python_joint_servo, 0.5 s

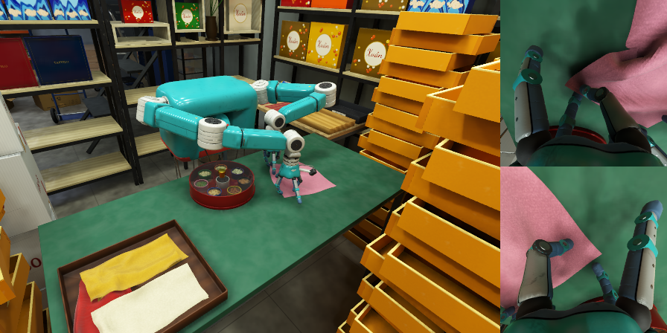R joints 98 4 -81 51 -88 82 -9, 504 84 17, 5 -1 -100, -25 -97 0, 43, tips 0 -29 123, 91 0 113, 0 28 123, -96 0 108. L joints 92 54 -85 134 -92 77 158, 319 149 28, 0 0 -100, 50 87 0, 0, tips 0 1 123, 75 0 122, 0 -8 127, -75 0 122. Torso joints 318. Base. Camera 1097 -560 648, -68 52 -52, 59 81 4
right.servo_j([1.718, 0.064, -1.415, 0.897, -1.540, 1.436, -0.150])
right.gripper.move(0.043)
right.move_thumb(0.000, -0.029, 0.123)
right.move_index(0.091, 0.000, 0.113)
right.move_middle(0.000, 0.028, 0.123)
right.move_ring(-0.096, 0.000, 0.108)
left.servo_j([1.603, 0.943, -1.484, 2.335, -1.605, 1.349, 2.766])
left.gripper.move(0.000)
left.move_thumb(0.000, 0.001, 0.123)
left.move_index(0.075, 0.000, 0.122)
left.move_middle(0.000, -0.008, 0.127)
left.move_ring(-0.075, 0.000, 0.122)
torso.move(0.318)
base.move(0.000, 0.000, 0.000)

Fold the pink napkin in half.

right.servo_j([1.706, 0.056, -1.423, 0.888, -1.546, 1.424, -0.154])
right.gripper.move(0.047)
right.move_thumb(0.000, -0.030, 0.123)
right.move_index(0.095, 0.000, 0.109)
right.move_middle(0.000, 0.030, 0.124)
left.servo_j([1.603, 0.943, -1.484, 2.334, -1.605, 1.348, 2.764])
left.move_thumb(0.000, -0.026, 0.100)
left.move_index(0.076, 0.000, 0.122)
left.move_middle(0.000, 0.036, 0.085)
left.move_ring(-0.076, 0.000, 0.122)
